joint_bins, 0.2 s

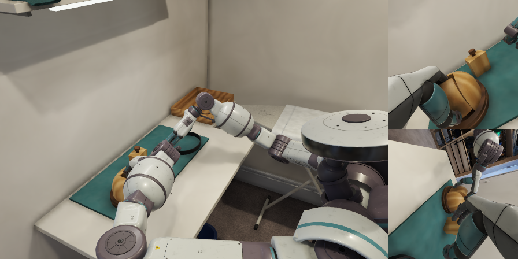R joints 81 39 -25 91 80 -78 -80, 865 -243 143, 61 6 -79, -10 100 -1, 68, tips 22 13 153, 30 102 155, 5 102 154. L joints 119 32 -92 102 43 -78 81, 839 22 95, 15 1 -99, -98 -8 -15, 48, tips 22 -24 153, 30 -92 154, 6 -93 154. Torso joints 389. Base. Camera 129 717 936, 46 -72 -52, -85 -53 -1

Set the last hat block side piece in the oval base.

128 128 128 128 128 128 128 147 128 128 128 128 128 128 128 128 128 126 128 126 128 125 130 130 72 128 128 128 128 128 128 128 128 128 127 128 128 128
